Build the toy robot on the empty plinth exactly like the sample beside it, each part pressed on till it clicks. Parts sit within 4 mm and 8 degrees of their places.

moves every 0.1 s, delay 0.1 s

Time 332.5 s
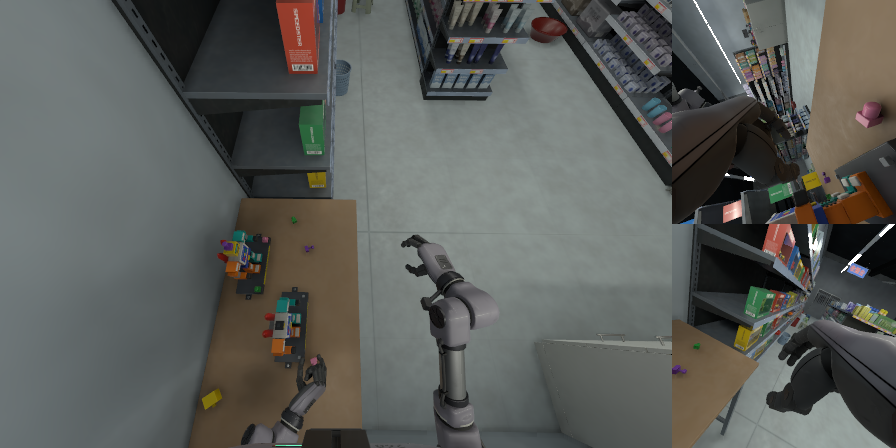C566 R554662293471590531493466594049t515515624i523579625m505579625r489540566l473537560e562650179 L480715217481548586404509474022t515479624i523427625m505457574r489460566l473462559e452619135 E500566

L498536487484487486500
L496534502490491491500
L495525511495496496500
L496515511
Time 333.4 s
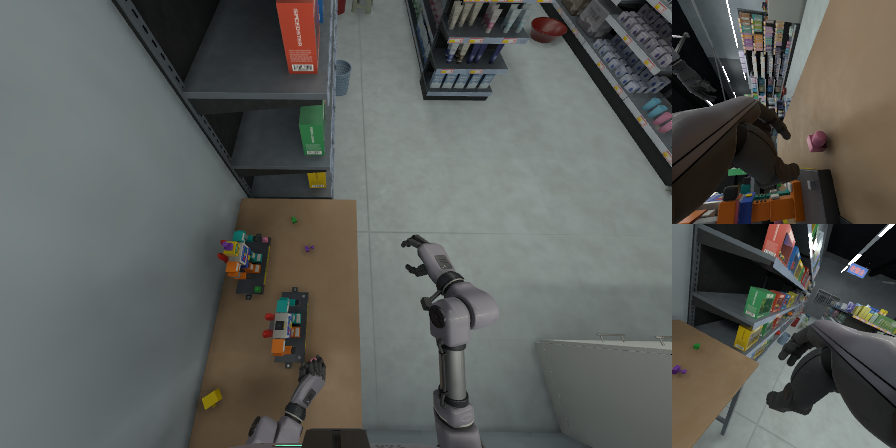C566 R554662293471590531493466594049t515515624i523579625m505579625r489540566l473537560e562650179 L478731217478564573410517459022t515479624i523427625m505457574r489460566l473462559e450628142 E500566

hold
hold
L503513498500499500500
L506525496500497500500t500498500i500501500
L506526498t500495500i499504500
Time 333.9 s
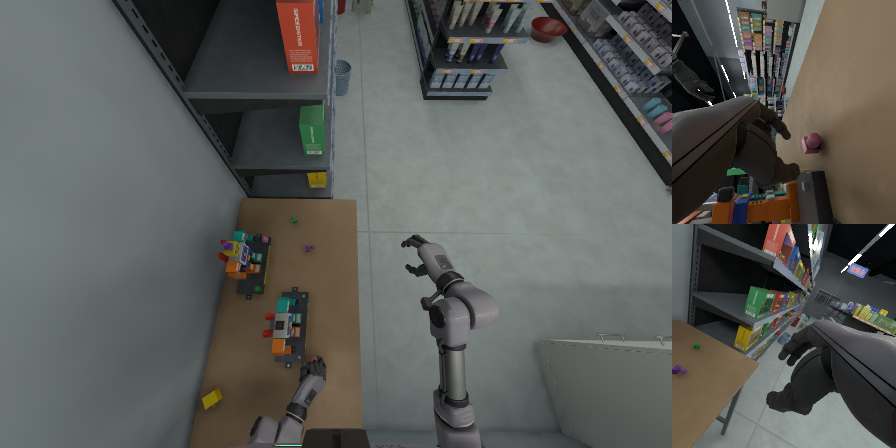C566 R554662293471590531493466594049t515515624i523579625m505579625r489540566l473537560e562650179 L479736216477564573411517457022t515479624i523428625m505457574r489460566l473462559e451632146 E500566

L503519499t500495500
L500511500500500500500t500496500i500504500
Lt500496500i500504500
Li500504500
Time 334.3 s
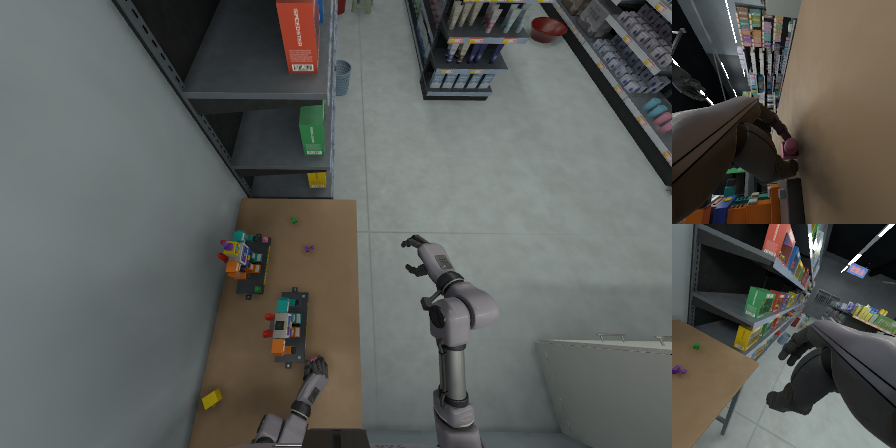C566 R554662293471590531493465594049t515515624i523579625m505579625r489540566l473537560e562650179 L480741216476564573412517456015t515474624i522432625m505457574r489460566l473462559e450636151 E500566

Lt500496500i500505500
Lt500496500i500505500
Lt500496500i500505500
Lt500498499i500503499
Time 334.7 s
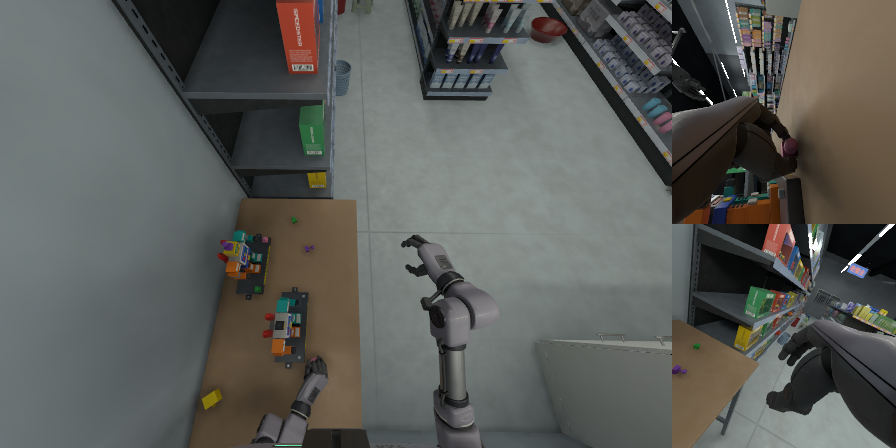C566 R554662293471590531493466594049t515515624i523579625m505579625r489540566l473537560e562650179 L480741216476564573412517456009t515470625i522437626m505457574r489460566l473462559e450636151 E500566

L500499500t501493498i499508497m500500498r500500498l500500499
L500489500t502487496i499512495m500500497r500500497l500500497
L500476500t502486496i499512496m500500497r500500497
L500462503503503503500t502486496i499512496m500500497r500500497l500500498
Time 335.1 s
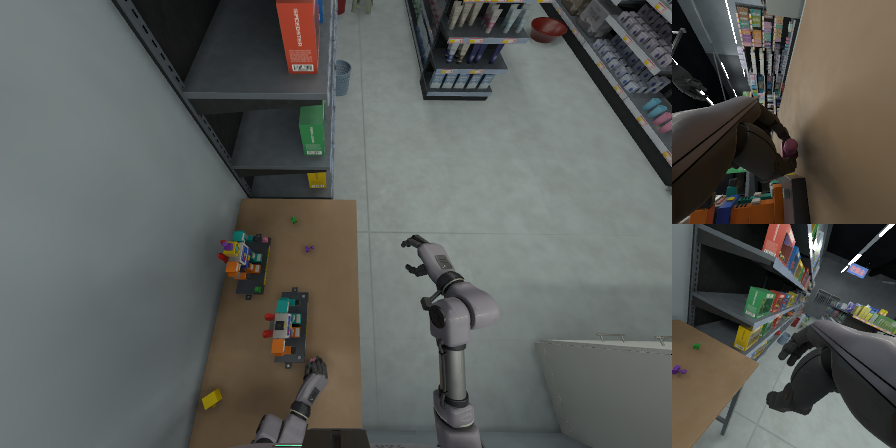C566 R554662293471590531493466594049t515515624i523579625m505579625r489540566l473537560e562650178 L480736216476564573412517456007t514470624i522438625m505457571r489460563l473462557e451632146 E500566

L501455509507507508500m500500497r500500497l500500498
L502459517512511513500i499513496m500500497r500500497l500500498
L502466522515514517500m500500497r500500497l500500498
L502471524517516519500
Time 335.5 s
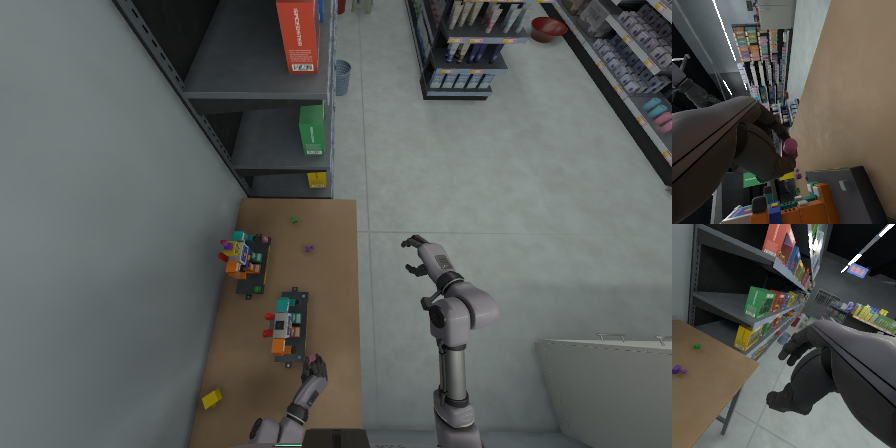C566 R554662293471590531493466594049t515515624i523579625m505579625r489540566l473537560e562650179 L480719223478549585404506472007t514469624i522438625m505456568r489460560l473462555e454624138 E500566

L502473522518516519500m500500497r500499497l500499498
L503473521518515520500
L503474521518515520500
L504474519518514520500t504487496i499513495m500499498r500499499l500499498
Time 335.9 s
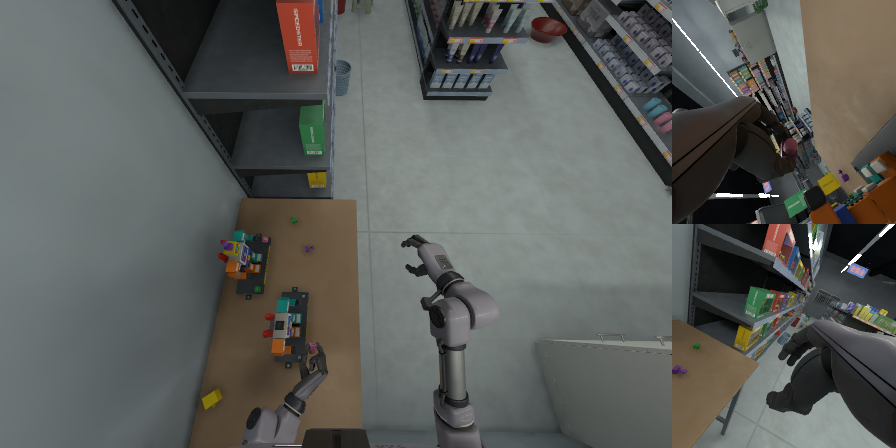C566 R554662293471590531493466594049t515515624i523579625m505579625r489540566l473537560e562650179 L482707232489520597402483493007t514469624i522438625m505456565r488459557l473462553e455623138 E500566

L504475518519514520500
L504476517519514521500
L503477517519514521500r500499499l500499499
L503477515519513520500
